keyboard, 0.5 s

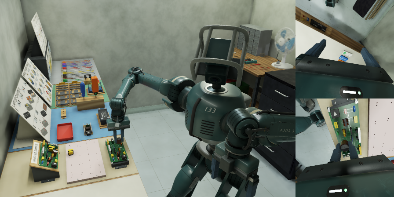R -149 790 1164, 0 100 -1, -96 -1 -29, 24. L 238 549 575, 0 100 0, 56 0 -83, 110. Base. Camera 865, 0 43 90, 100 0 0

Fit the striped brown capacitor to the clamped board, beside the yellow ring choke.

R> d2 f23 w1 x9
